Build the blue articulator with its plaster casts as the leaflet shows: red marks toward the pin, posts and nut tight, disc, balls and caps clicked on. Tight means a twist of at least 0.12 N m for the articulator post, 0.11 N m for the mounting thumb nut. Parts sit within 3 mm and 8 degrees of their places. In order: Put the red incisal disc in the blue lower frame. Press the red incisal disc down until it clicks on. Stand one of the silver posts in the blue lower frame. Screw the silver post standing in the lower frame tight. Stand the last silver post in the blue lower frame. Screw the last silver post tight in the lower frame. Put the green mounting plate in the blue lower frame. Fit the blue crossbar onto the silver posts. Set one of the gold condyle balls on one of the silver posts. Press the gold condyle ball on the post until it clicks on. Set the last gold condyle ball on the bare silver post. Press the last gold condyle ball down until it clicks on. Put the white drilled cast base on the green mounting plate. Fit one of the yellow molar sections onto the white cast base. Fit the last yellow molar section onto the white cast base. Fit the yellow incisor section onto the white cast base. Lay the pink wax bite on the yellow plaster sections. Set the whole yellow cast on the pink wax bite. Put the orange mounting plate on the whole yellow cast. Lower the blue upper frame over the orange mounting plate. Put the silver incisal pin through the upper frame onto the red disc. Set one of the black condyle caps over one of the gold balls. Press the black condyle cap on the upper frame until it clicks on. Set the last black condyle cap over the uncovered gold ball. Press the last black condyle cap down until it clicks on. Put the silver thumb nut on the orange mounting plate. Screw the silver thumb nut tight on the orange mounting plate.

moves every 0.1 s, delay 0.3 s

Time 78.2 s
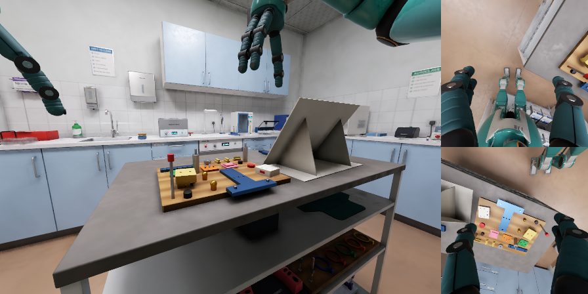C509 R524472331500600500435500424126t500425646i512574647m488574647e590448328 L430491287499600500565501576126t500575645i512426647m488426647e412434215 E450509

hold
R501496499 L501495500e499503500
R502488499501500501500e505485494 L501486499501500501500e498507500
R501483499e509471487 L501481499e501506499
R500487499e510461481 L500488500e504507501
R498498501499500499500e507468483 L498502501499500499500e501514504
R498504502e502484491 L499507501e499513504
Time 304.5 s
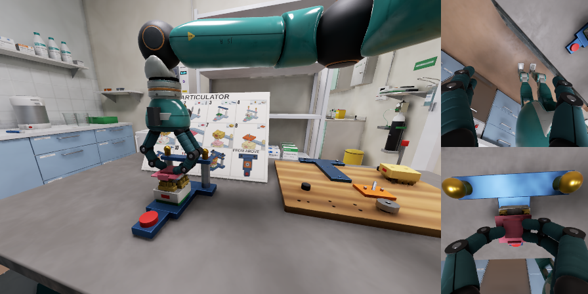C514 R475530323500600501596500473024t500478630i512519630m488519631e549470316 L419492269500600500591500541126t500575645i512426647m488426647e379446207 E476514

hold
R501501500
R501502499500501501500
R501504499
R501504500
R500504500
R500504500
R500504500
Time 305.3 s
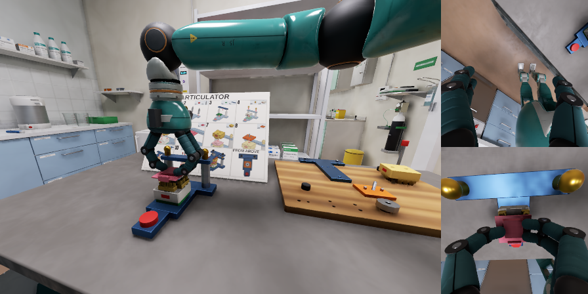C514 R475531323499600501596501473024t500478630i512519630m488519631e550471316 L419492269500600500591500541126t500575645i512426647m488426647e379446207 E476514

R500503500
R500502500
hold
hold
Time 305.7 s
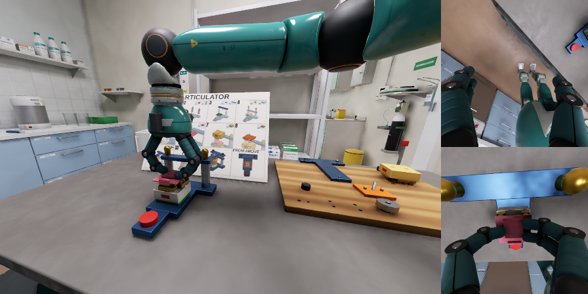C514 R475533323499600501596501473024t500478630i512519630m488519631e550472316 L419492269500600500591500541126t500575645i512426647m488426647e379446207 E476514

Rt500505498i500496499m500496499
Rt500501500i500499500m500499500
Rt500498500i500502500m500502500
Rt500497500i500503500m500503500
Rt500496500i500505500m500505500
Rt500496500
Rt500496500i500504500m500504500
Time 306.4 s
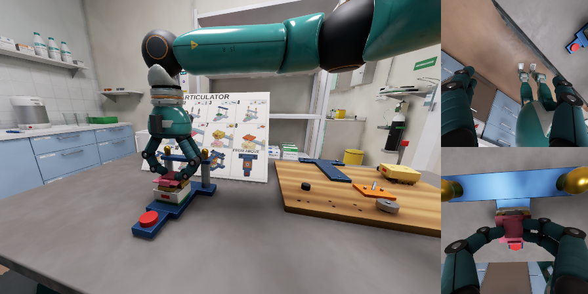C514 R475533323499600501596501473026t500477630i512520631m488520631e550472316 L419492269500600500591500541126t500575645i512426647m488426647e379446207 E476514

Ri500503500m500503500
Rt500499500i500503500m500503500
hold
R500499500t500501500
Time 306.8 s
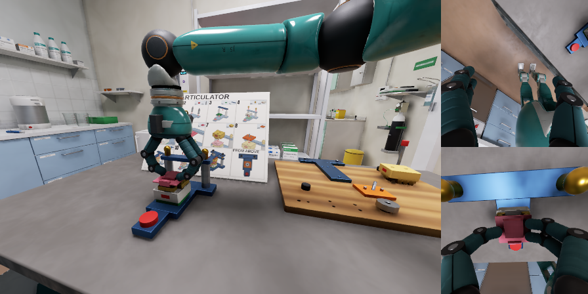C514 R475533323499600501596501473035t500472630i512524630m488524630e550472316 L419492269500600500591500541126t500575645i512426647m488426647e379446207 E476514

R500498500
R500495500i500500501m500500501
R500491500t500501500i500499500m500499500
R499491500t500501500
Rt500501500i500499500
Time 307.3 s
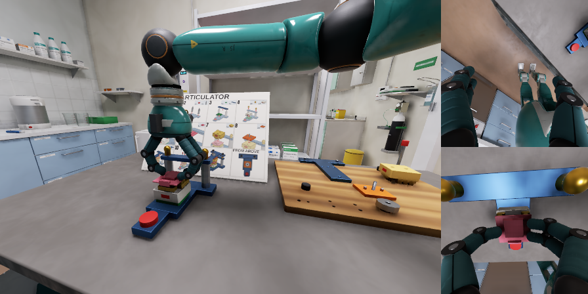C514 R475533323499600501596501473037t500472630i512526630m488526630e550472316 L419492269500600500591500541126t500575645i512426647m488426647e379446207 E476514

R500499500
hold
hold
R501491500t500493501i500509503m500509503
